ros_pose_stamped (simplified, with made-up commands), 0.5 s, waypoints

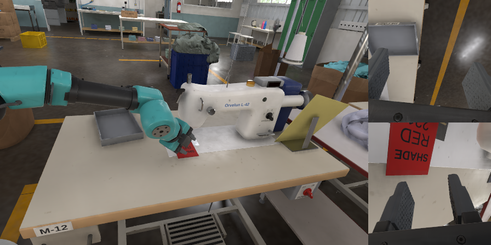R 963 -263 870, 64 25 -72, 67 28 69, 45. L 617 201 1192, 0 0 -100, 18 98 0, 94. Camera 682 -770 1281, 40 77 -49, 90 -42 9
right_pose: {position: {x: 0.9629, y: -0.2632, z: 0.8701}, orientation: {x: 0.517, y: 0.771, z: 0.306, w: 0.212}}
right_gripper: {position: 0.0454}
left_pose: {position: {x: 0.6173, y: 0.2007, z: 1.1925}, orientation: {x: 0.089, y: 0.996, z: -0.001, w: 0.001}}
left_gripper: {position: 0.0940}

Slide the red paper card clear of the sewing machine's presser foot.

right_pose: {position: {x: 0.9669, y: -0.2604, z: 0.8668}, orientation: {x: 0.517, y: 0.766, z: 0.313, w: 0.217}}
left_pose: {position: {x: 0.6174, y: 0.2008, z: 1.1924}, orientation: {x: 0.089, y: 0.996, z: -0.001, w: 0.001}}
